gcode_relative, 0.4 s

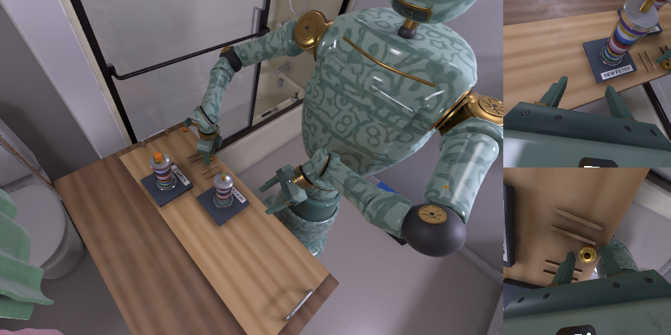R 407 -312 866, 0 0 -100, -83 -56 0, 46. L 402 -15 940, 60 -32 -74, -49 -87 -2, 71. Base. Camera 734 177 1597, -46 -38 -80, -74 67 11

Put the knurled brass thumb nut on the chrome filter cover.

T1 G91 G1 X0.3 Y-0.1 Z-0.4 A0.0 B0.0 C0.0 S24.3
T2 G91 G1 X-0.7 Y0.8 Z-1.2
